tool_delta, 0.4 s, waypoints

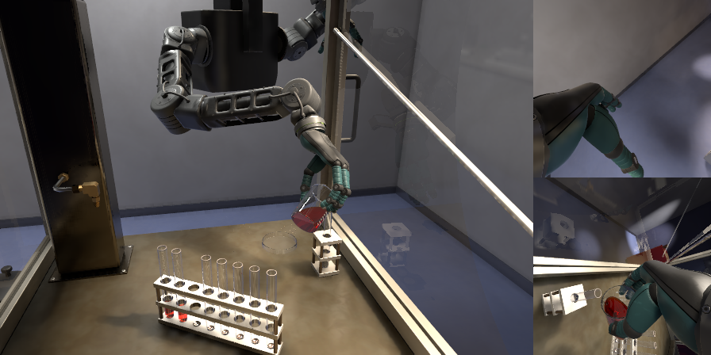R 106 317 684, -29 90 -33, 76 1 -65, 51, tips 14 14 124, 21 80 125, 4 80 125, -13 74 121. L 233 57 1261, -9 99 -8, -100 -9 4, 96, tips 15 12 123, 21 -106 124, 4 -106 125, -13 -107 122. Camera 501, 0 36 93, 100 0 0

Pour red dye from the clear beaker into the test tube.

R501501501500499501485t503543486i499474494m501484497r501496499
